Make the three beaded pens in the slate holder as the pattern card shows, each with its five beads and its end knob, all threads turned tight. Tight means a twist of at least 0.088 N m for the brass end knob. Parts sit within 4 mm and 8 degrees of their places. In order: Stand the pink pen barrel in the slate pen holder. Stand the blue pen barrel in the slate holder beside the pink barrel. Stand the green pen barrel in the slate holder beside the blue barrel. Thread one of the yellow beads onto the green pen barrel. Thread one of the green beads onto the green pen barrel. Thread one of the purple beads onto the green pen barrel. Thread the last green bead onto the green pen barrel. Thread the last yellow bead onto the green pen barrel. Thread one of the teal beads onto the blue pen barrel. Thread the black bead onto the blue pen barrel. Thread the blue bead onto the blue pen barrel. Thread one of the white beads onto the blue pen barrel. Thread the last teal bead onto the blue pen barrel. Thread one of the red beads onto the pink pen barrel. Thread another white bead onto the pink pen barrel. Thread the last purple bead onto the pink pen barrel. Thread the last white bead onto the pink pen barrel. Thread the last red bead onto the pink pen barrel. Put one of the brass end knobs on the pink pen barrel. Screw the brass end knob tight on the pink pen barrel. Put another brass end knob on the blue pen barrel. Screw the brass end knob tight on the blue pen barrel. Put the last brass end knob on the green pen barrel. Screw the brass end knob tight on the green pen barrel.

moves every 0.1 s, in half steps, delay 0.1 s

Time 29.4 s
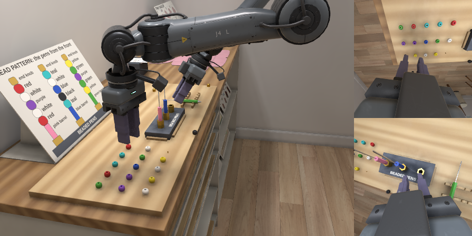C525 R492604507452587486485508599026e580518569 L464591418500600500550500587027e554525416

R504510529500508466500
R504510529500508466500
R504508531500508466500
R504508531501510464500
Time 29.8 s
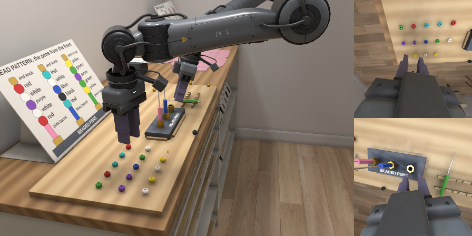C525 R493606514475596489494510599026e578521562 L464591418500600500550500587027e554525416

R506508529501510464500
R507508527501508464500
R506508529500508466500
R505506527500508466500
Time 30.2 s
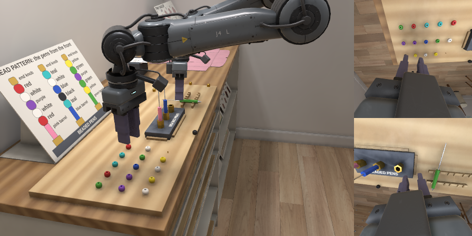C525 R494607521501599490504510599026e572525545 L464591418500600500550500587027e554525416

R507506527501508464500
R505504525501508464500
R505504525500510466500
R505504527500510466500
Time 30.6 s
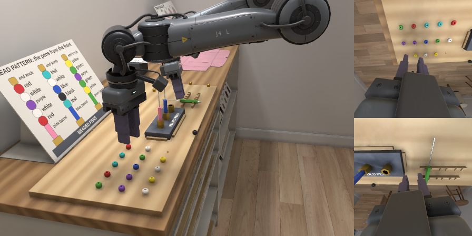C525 R496608528526596489513508599026e558526533 L464591418500600500550501587027e554525416

R505504527501508464500
R503502527500508466500
R503500525500508468500e429484521
R505500525500508470500
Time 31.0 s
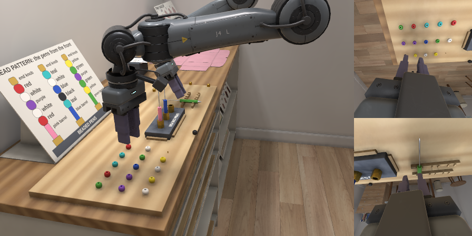C525 R497609534550586485522504598026e542523534 L464591418500600500550501587027e554524416

R502498518501506478500
R501498510502502486500
R501500504501500492500
hold
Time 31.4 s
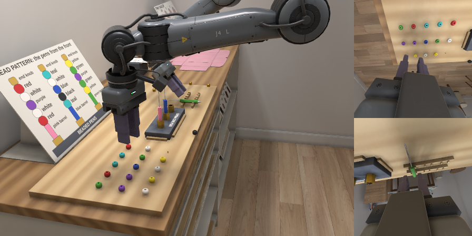C525 R497609537562577484526500597026e535520538 L464591418500600500550500587027e554524416

hold
R500502500
hold
hold
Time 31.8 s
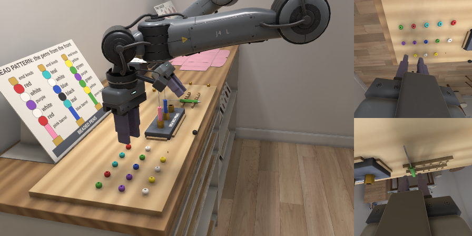C525 R497609537562577484525500597026e534520538 L464591418500600500550500587027e554524416

R508508499
R517518496
R521526495
R521526495
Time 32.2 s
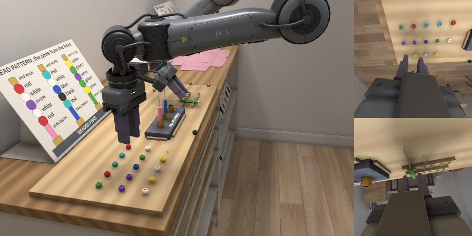C525 R500613537562577484525500597026e536521539 L464591418500600500550500587027e554524416

R517520494
R510512497
R504506499
hold
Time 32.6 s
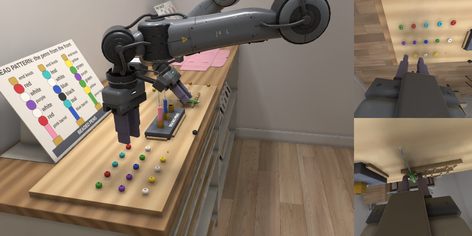C525 R503616536562577484525500597026e537521540 L464591418500600500550500587027e554524416

R500500500
R500500500500500500495
hold
R500500500500500500495
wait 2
